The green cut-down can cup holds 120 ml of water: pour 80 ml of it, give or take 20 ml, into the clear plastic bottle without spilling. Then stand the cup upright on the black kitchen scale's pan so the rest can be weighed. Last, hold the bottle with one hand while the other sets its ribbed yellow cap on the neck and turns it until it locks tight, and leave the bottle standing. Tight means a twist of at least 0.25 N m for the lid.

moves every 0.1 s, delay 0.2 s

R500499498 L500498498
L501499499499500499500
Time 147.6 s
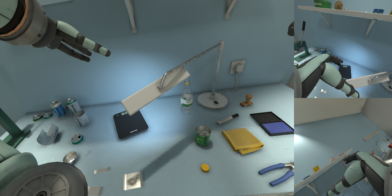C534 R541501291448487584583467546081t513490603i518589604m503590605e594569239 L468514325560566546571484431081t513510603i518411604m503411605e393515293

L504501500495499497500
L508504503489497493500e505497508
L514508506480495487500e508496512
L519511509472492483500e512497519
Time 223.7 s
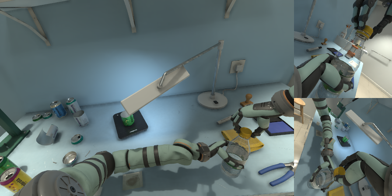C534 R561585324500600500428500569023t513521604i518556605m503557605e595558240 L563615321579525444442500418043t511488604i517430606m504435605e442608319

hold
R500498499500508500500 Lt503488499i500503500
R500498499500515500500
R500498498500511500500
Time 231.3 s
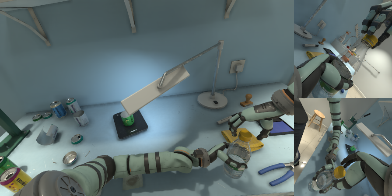C534 R560585321500600500408500540048t512509604i518570605m504570605e591558245 L564613319582500443443501418039t513486604i518434605m504435605e442610316

hold
Ri500495500m500495500
Rt500504500i500495500m500495500
Rt500504500i500495500m500495500
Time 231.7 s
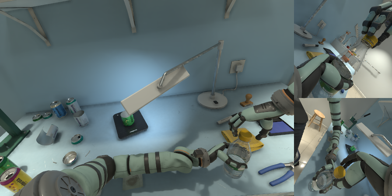C534 R560585321500600500408500540039t513514604i518566605m504565605e591558245 L564613319582500443443501418039t513486604i518434605m504435605e442610316

Ri500495500m500495500
Rt500504500i500495500m500495500
Rt500504500i500495500m500495500
Rt500504500i500501500m500500499
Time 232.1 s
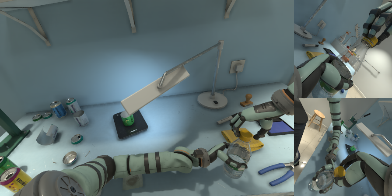C534 R560585321500600500408500540030t513518604i518560605m504560605e591558245 L564613319582500443443501418039t513486604i518434605m504435605e442610316

Rt500506499i499496499m500498499
Rt502517495i499488496m500493497
Rt503527490i499480493m500489496 Lt499487498m500505499
Rt503529489i499479493m500488496
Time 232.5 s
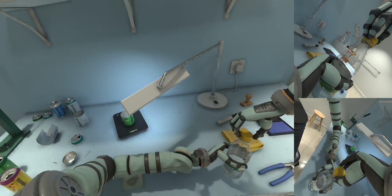C534 R560585321500600500408500540026t513520604i518559605m504559605e591558245 L564613319582500443443501418039t513486604i518434605m504435605e442610316

Rt502526490i499481494
Rt501520493i499486496m501491497
hold
Ri500486496
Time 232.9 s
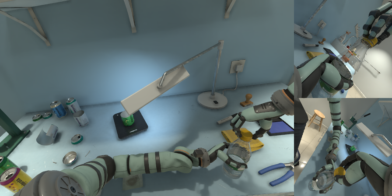C534 R560585321500600500408500540023t513521604i517557605m503558605e591558244 L564613319582500442442501418039t513486604i517434605m504435605e442610316

R500498498500507499500
R500498498500520499500
R500499498500522500500
R500498498501512501500t503522493m500490497 L500498498500500500500t498487498
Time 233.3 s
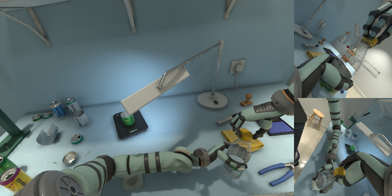C534 R560585321500600500412501547024t512521604i518556605m503558605e593559242 L564613319582500442442501418039t513486604i517434605m504435605e442610316

R500498499t506525491i498485494m500489496
Rt507528490i498483494m500487496
Rt508530488i498482493m501487495
R500498499500505500500
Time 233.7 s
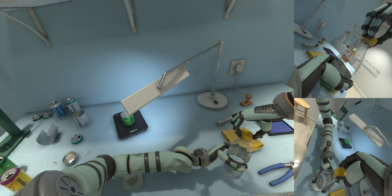C534 R560585321500600500420499561023t509521604i519555605m503559605e595559240 L564613319582500442442500418039t513486604i517434605m504435605e442610317

R500498499500513500500i499483494
R500498498500514499500
R501499498500508499500t511530488
R500498499500503500500
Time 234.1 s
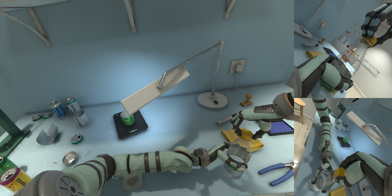C534 R560585321500600500428500569023t507521604i519554605m504558605e597559238 L564613318581500442442500419038t513486604i517434605m504436605e442610317

hold
Rt513530488m499486495
R501498499500505500500
R501498499500512500500 Lt497487498
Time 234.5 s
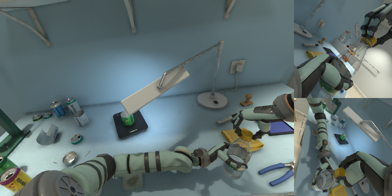C534 R559585321500600500431500572023t507521604i519554605m504559605e597559238 L564613319581500442442500419038t513486604i517434605m504436605e442610317

R500498498500513500500
Rt513531487m501487495
R500499499500503500500
hold
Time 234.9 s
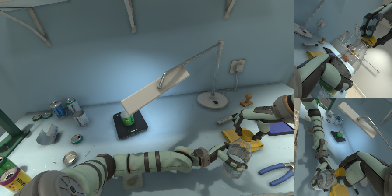C534 R559585321499600500440500580023t508521604i519554605m503558605e598558237 L564613318581500442442500419038t512485604i517434605m504436605e442610317

Rt514531487
Rt508516496i498492498m500493498
Rt499500500i500499500m500499500
Rt500499500i500501500m500501500
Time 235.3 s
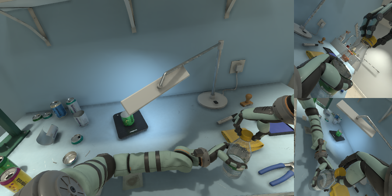C534 R559585321499600500441500581023t509521604i519554605m504559605e598558237 L564613318581500442442500419038t512485604i517434605m504436605e443609318

Rt501499500i500501500m500502500
Rt501499500i500502500m500502500
Rt501498500i500502500m500502500
Rt502492500i499509500m500508500
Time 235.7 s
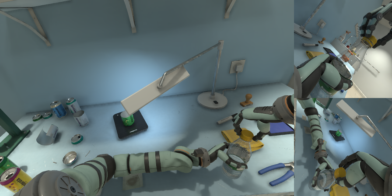C534 R560585321499600500441500581028t508519604i520557605m504561606e598558237 L564613319581500442442500419038t511485604i517434605m504436605e442610317

Rt503491501i499513500m499508500
Rt503494501i498511500m499505500
Rt503497500i499504500 L500499499
Lt500487498m500505498
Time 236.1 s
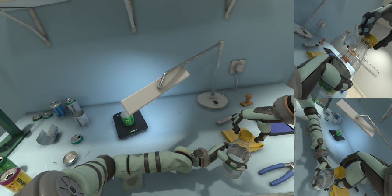C534 R560585321500600500442500581044t510511605i519567605m504568606e598558237 L564613319582500442442500418038t511485604i517435605m504436605e442610316

Rt501500500
Ri500499500
hold
hold
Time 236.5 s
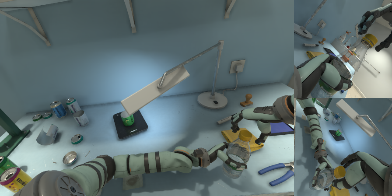C534 R560585321500600500442500581047t512510605i518569605m503569606e598558237 L564613319582500442442500418037t511485604i517435604m504437604e442610317

R500488498
R500476498
R501464496501500500500
R504458492503500502500 L500497499t501487498i500510499m500504499
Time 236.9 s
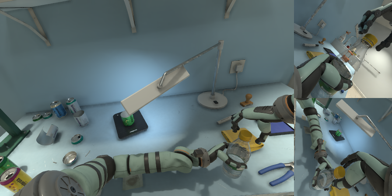C534 R560582321500600500442500581046t512510605i518569605m503569606e598555237 L564613319582500442442500418037t511485604i517435604m504437604e442610317

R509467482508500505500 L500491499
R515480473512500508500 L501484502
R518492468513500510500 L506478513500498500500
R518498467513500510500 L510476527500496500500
